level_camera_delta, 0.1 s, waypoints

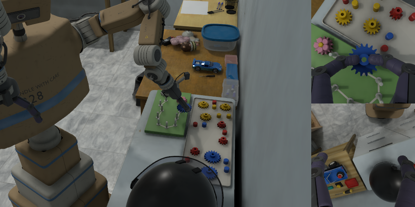R -327 499 546, 0 100 0, 56 0 83, 126, tips 0 -74 146, 0 74 147. L 116 787 1028, 50 84 18, 36 -1 -93, 13, tips 0 17 129, 0 -13 130. Base. Camera 856, 0 60 80, 100 0 0

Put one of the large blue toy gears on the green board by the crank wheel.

R500500500500500500500 L468501552501480501487t500494497i500510495 B500500500
